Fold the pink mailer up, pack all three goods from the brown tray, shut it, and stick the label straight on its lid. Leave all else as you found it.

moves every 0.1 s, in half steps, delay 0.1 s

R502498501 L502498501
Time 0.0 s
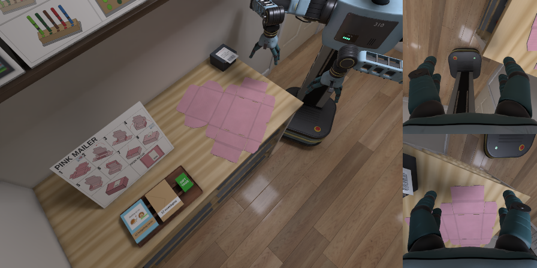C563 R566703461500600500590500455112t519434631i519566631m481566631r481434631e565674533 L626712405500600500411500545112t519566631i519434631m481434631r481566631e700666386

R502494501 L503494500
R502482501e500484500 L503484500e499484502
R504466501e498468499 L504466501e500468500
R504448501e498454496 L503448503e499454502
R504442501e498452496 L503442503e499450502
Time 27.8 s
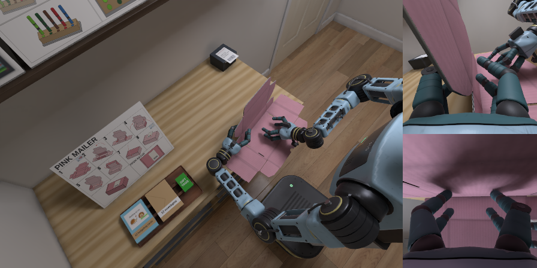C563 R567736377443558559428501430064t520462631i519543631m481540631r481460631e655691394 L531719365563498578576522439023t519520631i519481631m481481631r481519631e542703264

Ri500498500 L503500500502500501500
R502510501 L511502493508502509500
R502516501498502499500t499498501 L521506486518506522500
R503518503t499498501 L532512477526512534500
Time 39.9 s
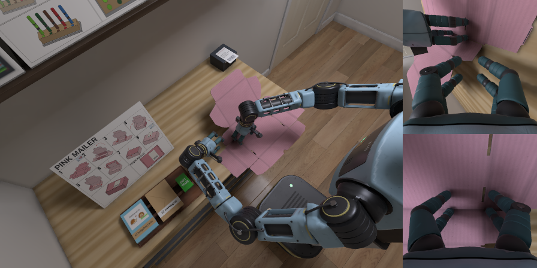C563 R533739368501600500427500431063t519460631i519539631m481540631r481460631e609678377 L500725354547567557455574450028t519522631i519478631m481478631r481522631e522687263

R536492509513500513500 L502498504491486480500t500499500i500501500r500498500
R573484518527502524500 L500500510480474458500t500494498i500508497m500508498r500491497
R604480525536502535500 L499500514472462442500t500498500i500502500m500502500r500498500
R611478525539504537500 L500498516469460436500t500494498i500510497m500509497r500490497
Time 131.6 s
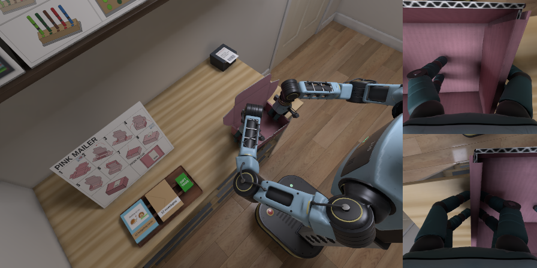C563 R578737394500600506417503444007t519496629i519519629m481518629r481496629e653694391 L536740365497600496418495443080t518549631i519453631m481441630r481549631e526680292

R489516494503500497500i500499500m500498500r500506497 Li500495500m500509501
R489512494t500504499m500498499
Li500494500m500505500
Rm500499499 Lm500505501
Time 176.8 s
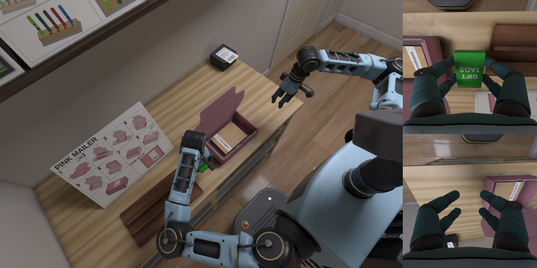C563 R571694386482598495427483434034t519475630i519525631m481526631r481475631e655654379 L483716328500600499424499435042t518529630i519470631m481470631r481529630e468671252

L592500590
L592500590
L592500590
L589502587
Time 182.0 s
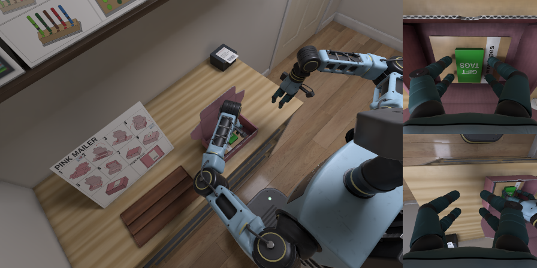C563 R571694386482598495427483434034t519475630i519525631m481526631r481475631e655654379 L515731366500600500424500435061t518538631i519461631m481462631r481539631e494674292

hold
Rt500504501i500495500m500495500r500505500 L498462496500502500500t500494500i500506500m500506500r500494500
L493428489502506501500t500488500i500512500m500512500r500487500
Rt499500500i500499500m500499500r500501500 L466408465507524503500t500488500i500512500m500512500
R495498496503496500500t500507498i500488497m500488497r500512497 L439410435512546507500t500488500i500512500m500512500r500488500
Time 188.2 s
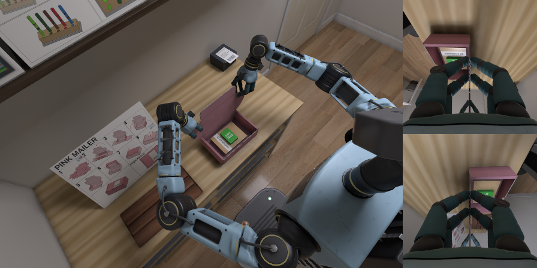C563 R529696401474594477564499423000t519493631i519507631m481507630r481493630e612665386 L477697357526594522435501576000t518506630i519493631m481493631r481507631e470660270

R509498486500542500500 L509498489500458500500
R509498482500556500500 L514498486500444500500
R511498480500564500500 L518498487500436500500
R509500476502572501500 L523500485502428501500
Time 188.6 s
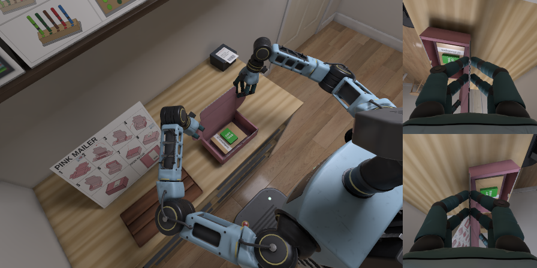C563 R530696400470594484547500412000t519493631i519507631m481507630r481493630e616666386 L478697356521594527421500561000t518507630i519493631m481493631r481506630e468661266

R510500472503576503500 L526500487503424503500
R507500469502578504500 L528500487503422503500
R505500468502578504500e518508497 L530500488506422502500
R502502468502578507500 L530500491507422501500
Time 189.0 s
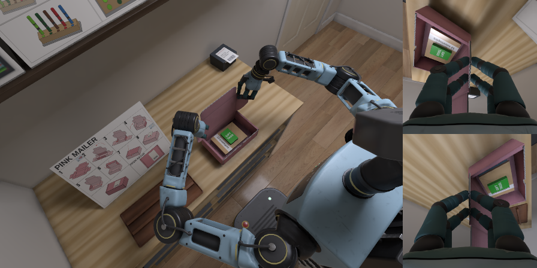C563 R531696397465594499507502400000t519493631i519506631m481507630r481493630e622669385 L482697354506594534403498523000t518507630i519493630m481492631r481506630e468663262

R500502469502578507500 L529500495507422501500i500516491r500484491
R500502469504576508500 L529502495509424502500
R498504468504574511500 L531504497512426502500
R499506466506572515500 L533504494517428504500
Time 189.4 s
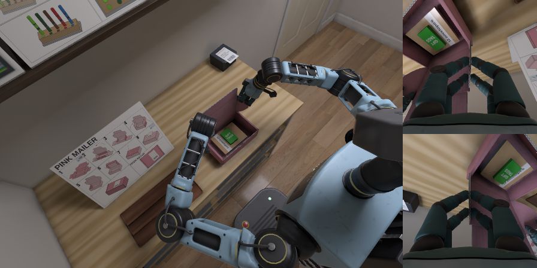C563 R531697392465592517463503407000t519493631i519506631m481507630r481493630e623670385 L486697353489592537402497478000t518507630i519493630m481492631r481506630e468665263

R502510463509568520500 L535508492521432506500e515518523
R506514461514558524500 L536512488525440510500
R511518460519548528500 L535516482530452514500
R520526459526530531500 L535524472535468520500
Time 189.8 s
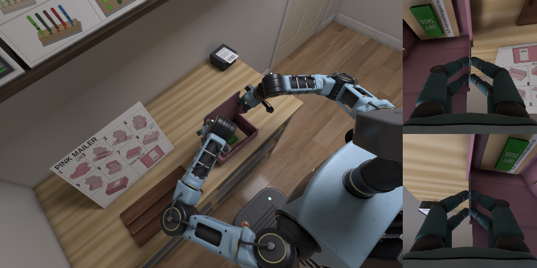C563 R531697388466588532433502426000t519493631i519507631m481506630r481493630e621674383 L490698353473588538416498446000t518507630i519493630m481493631r481506630e471668266

R527534460534516535500 L535530466540484527500
R531542458541506536500t500514494r500515493 L534538461542494534500
R533550460544500538500 L534546461544500538500
R532556464547498538500 L533552462545502539500
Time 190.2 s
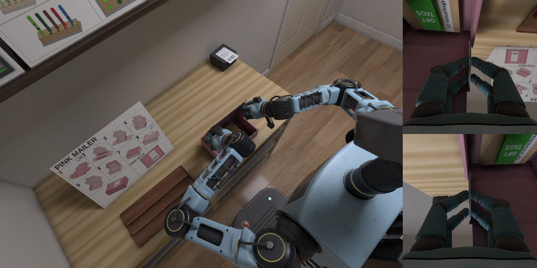C563 R535702381457572554421498439000t519493631i519507631m481507630r481493630e628679380 L496702348454572551427502431000t518507630i519493630m481493631r481506630e472674263

R529558467547496538500 L529554464544504541500
R527560470545496536500 L527556470543502540500
R523560475544498535500 L523556475542502537500e523538488
R519560479540498533500 L519552479539502534500
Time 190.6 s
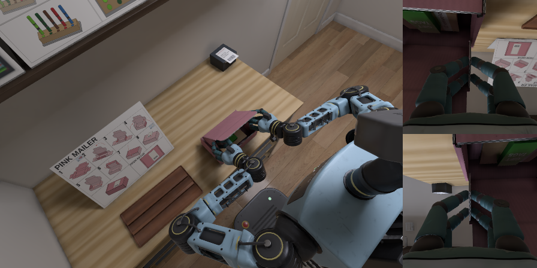C563 R539708376445548568421497438000t519493631i519507631m481507630r481493630e638684374 L500709343442549565426502433000t518507630i519493630m481493631r481506630e475681257

R515554481536498529500t500514493i500480489m500483491 L515546484536502529500
R510538488525498517500 L510532488523500519500
R505522491 L505516494512500510500
L503504497
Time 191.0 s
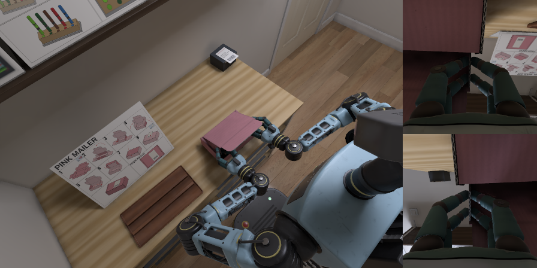C563 R542717373437519576423496437000t519493631i519507631m481506630r481493630e641688368 L503718340435519574425503434000t518507630i519493630m481493631r481506630e479687256

hold
R503504497500500500500
hold
hold
hold
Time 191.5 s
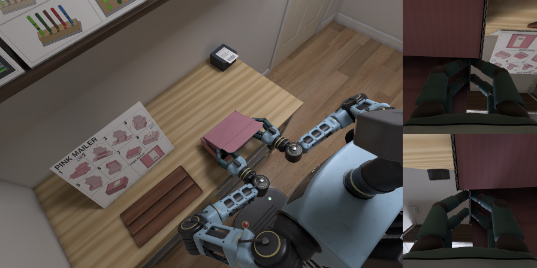C563 R542718373437517576423496437000t519493631i519507631m481506630r481493630e641689368 L503719339435517574425503434000t518507630i519493630m481493631r481506630e479687256

R501498498500500500500
hold
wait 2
R501498498
hold
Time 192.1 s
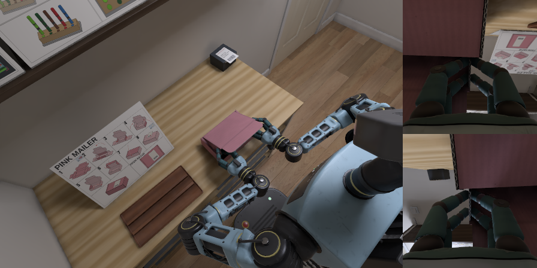C563 R542718373437517576423496437000t519493631i519507631m481506630r481493630e641689368 L503719340435517574425503434000t518507630i519493630m481493631r481506630e479687256

hold
R501500498
hold
Rt500507497i500489495m500491496r500508497
Rt500500501i500500501m500499500r500499500
Rt500498500i500502500m500502500r500498500
Rt500496500i500504500m500504500r500496500
Rt500490499i500511499m500510499r500490500 Li500515492
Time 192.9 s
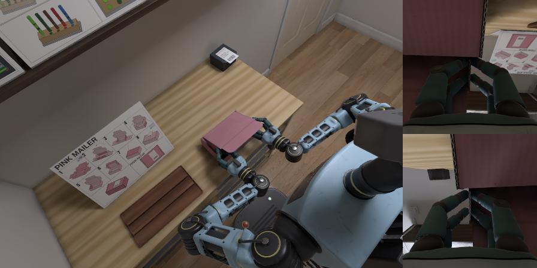C563 R542718373437517576423496437000t519492632i519508632m481508631r481491631e641689368 L503719339435517574425503434000t518507630i519493630m481493631r481506630e479687256

Rt500484499i500514500m500515500r500486500
Rt500485499m500512500r500489500
Rt500493500m500507500r500494500
Rt500500501
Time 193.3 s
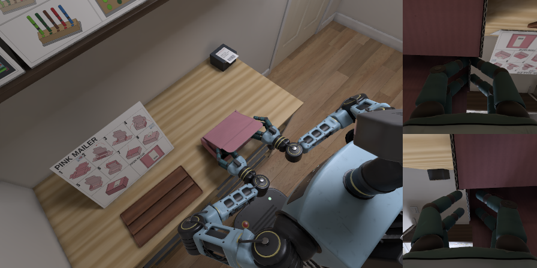C563 R542718373437517576423496437027t519477631i519520631m481520631r481480631e641689368 L503719340435517574425503434000t518507630i519493630m481493631r481506630e479687256

Rt500503500
R508498491t500502500
R519498477501500498500
R530496463
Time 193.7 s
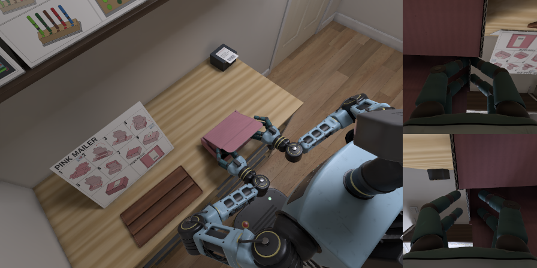C563 R542718373437517576423496437030t519477631i519523631m481522631r481478631e641689368 L503719340435517574425503434000t518507630i519493630m481493631r481506630e479687256

R536494455
R551494482498500496500
R575498535496498489500
R566492584482500475500 Lm500519489
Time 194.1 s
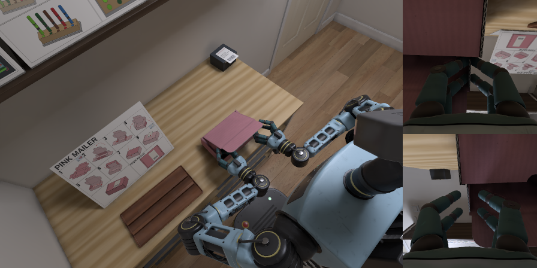C563 R548717367437518576423497436029t519477631i519523631m481522631r481478631e645689366 L503719339435517574425503434000t518507630i519493630m481493631r481506630e479687256

R520472612464508458500
R470448597446512443500e475430562
R447426560432508437500e436454564
R446414516422502434500e404472561
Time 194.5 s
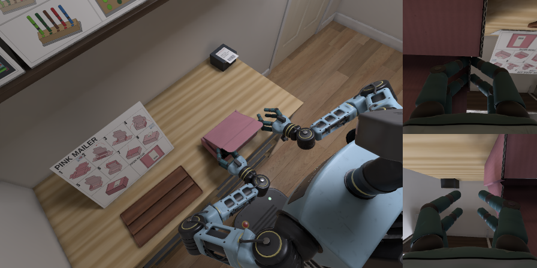C563 R554714383445542573421502439029t519477631i519523631m481522631r481478631e652674374 L503719340435517574425503434000t518507630i519493630m481493631r481506630e479687256

R454400478417498431500
R453398444422498434500e336488550
R443418405439496451500e325474538
R430446377458496469500e332456526
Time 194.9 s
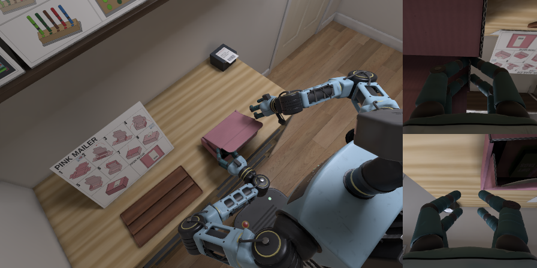C563 R546701383470584545421505439029t519477631i519523631m481522631r481478631e633670383 L503719340435517574425503434000t518507630i519493630m481493630r481506630e479687256

R423472360474496481500e345440514
R421484356479498488500e351426500
R419488355482498491500e356414487
R423492360482500493500e368420473
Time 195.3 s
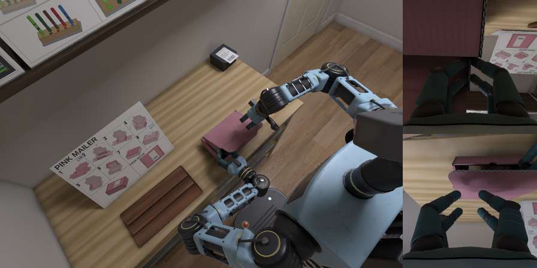C563 R534694362482595526423503436029t519477631i519523631m481523631r481478631e606662387 L503719340435517574425503434000t518507630i519493630m481493631r481506630e480687256

R434502375484500495500e388446464
R452516397485500493500
R478534428487500494500
R497542459491500495500
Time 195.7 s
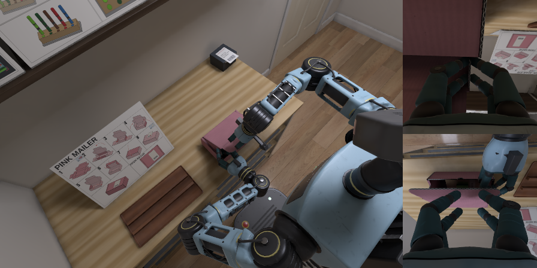C563 R523693343486597518424501435029t519477631i519523631m481523631r481478631e586651382 L503719340435517574425503434000t518507630i519493630m481492631r481506630e480687256

R506536479494500498500
hold
hold
hold
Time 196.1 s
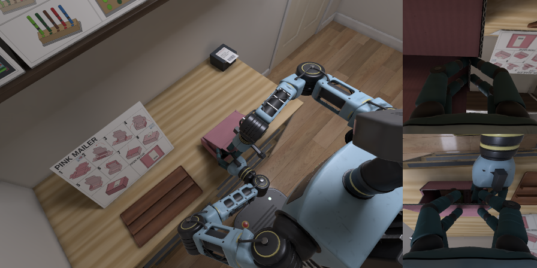C563 R522699335489598513424500435029t519477631i519523631m481522631r481478631e583654380 L503719340435517574425503434000t518507630i519493630m481493631r481506630e479687256

hold
hold
hold
R502502501
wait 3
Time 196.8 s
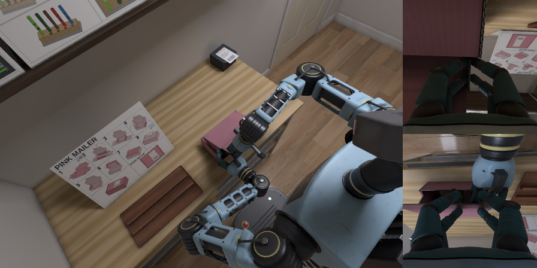C563 R522699336489598513424500435029t519477631i519523631m481522631r481478631e584655380 L503719339435517574425503434000t518507630i519493630m481493631r481506630e479687256

Lt500490495i500514493m500518490r500486493
Lt500495498i500506497m500508496r500494497
Rm500500501 Lt500501500i500499500m500499500r500501500
Lt500503500i500497500m500497500r500503500
Rr500499501 Lt500504500i500496500m500496500r500504500
Rr500499500 Lt500513500i500487500m500487500r500514500
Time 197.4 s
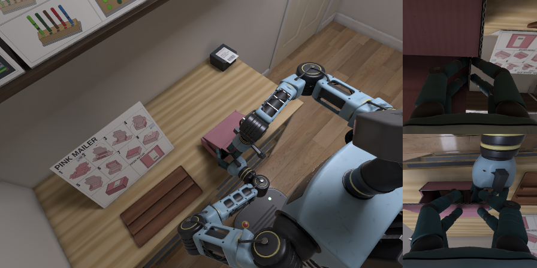C563 R522699336489598513424500435029t519477631i519523631m481522631r481478631e584655380 L503719339435517574425503434001t518509631i519492631m481490631r481508630e479687256

Rm500501500 Lt500528500i500476501m500476500r500525501
Lt500527500i500474500m500475500r500527500
Lt500517500i500481500r500519500
Rr500501500
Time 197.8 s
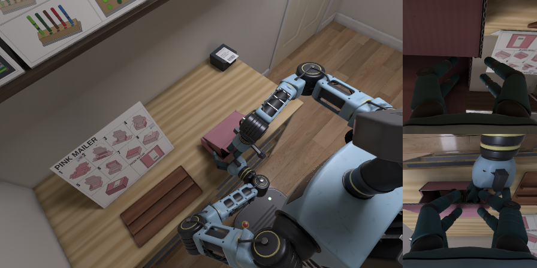C563 R522699336489599513424500435029t519477631i519523631m481522631r481477631e584655380 L503719340435517574425503434051t518536631i519469631m481468631r481531631e479687256

hold
Li500498500r500502500
hold
Rm500501500 L510496490
L523492478
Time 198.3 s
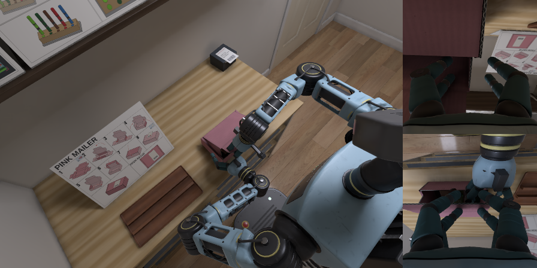C563 R522699336489599513424500435029t519477631i519523631m481522631r481478631e584655380 L503719339435517574425503434060t518538631i519462631m481462631r481538631e479687256

L533490465
L538488459
L502494447496502499500
L447498432488502496500e453452428
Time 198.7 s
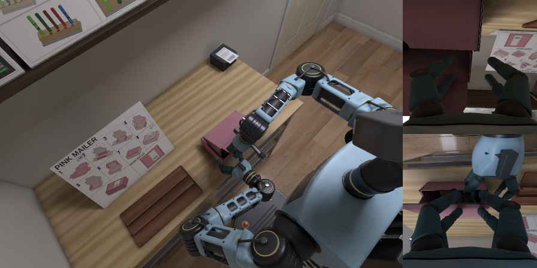C563 R522699336489599513424500435029t519477631i519523631m481523631r481478631e584655380 L508717334435518574425503434060t518538631i519462631m481462631r481538631e480689255

L402498421473486486500e442434412
L385492417459460472500e452438425
R505510494498500499500 L388486422449438459500e471454456
R512526492 L399482431445426450500e480466484
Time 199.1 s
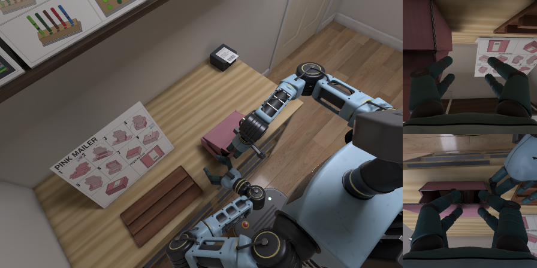C563 R522699335489599513424500435029t519477631i519523631m481523631r481478631e584655380 L493717321431536563433499426060t518538631i519462631m481462631r481538631e473681243

R517540488497500497500 L417484453450420441500
R518548487 L436486477459418433500
R517550485497500497500 L450490498468416428500e497496554
R517552485497500497500m500499500 L455492508472416426500e491478559
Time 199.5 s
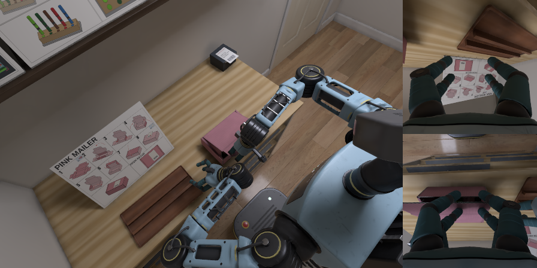C563 R524706334490599512424500435029t519477631i519523631m481524631r481478631e584657380 L478716313431571516469492405060t518538631i519462631m481462631r481538631e470676242

R516550487495500496500 L464494519479418421500e483458559
R514550489495500496500 L471498533487422417500e480444553
R512546489495500496500 L479502548497424415500e481440546
R509542492m500499500 L482504560505424414500e487454541
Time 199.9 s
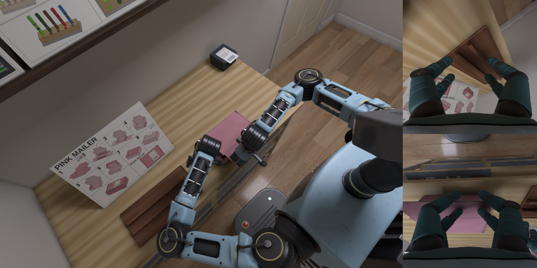C563 R526714331492599510424500435029t519477631i519523631m481523631r481478631e585662379 L473717316470594482510484402060t518538631i519462631m481462631r481538631e468671251

R508536493497500497500 L483506566511424414500e500480538
R507534495m500499500 L484510567512424415500
R505534497497500497500 L488512565514428416500
R505532497 L494514562517432419500
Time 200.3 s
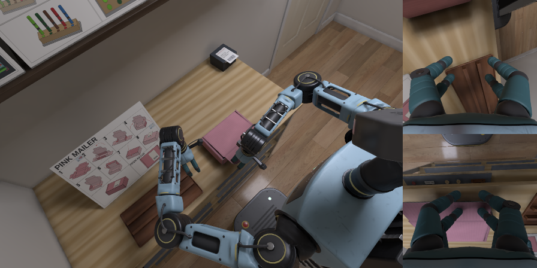C563 R527721330493599508424500435029t519477631i519523631m481522631r481478631e586665378 L471718326526595484542474413060t518538631i519462631m481462631r481538631e468666258

R504524498 L499514558522438422500
R504514498 L506512556525442428500
L510512554528442433500
Rr500499500 L514512553532440438500
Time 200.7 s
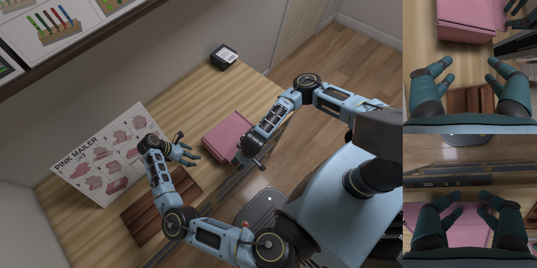C563 R527724330494600507424500435029t519477631i519523631m481522631r481478631e587667378 L471719336563577507555461426060t518538631i519462631m481462631r481538631e471671264

R503502500498500499500 L514512553531438440500
L514512553531436440500
Rm500501501 L515512551529436439500
L517512552528436440500
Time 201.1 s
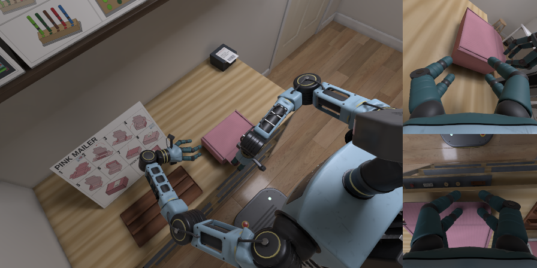C563 R527724330494600507424500435029t519477631i519523631m481522631r481478631e587667378 L474720347578542547563450441060t518538631i519462631m481462631r481538631e476680262

L514510540519450454500
L511508524511470473500
hold
hold
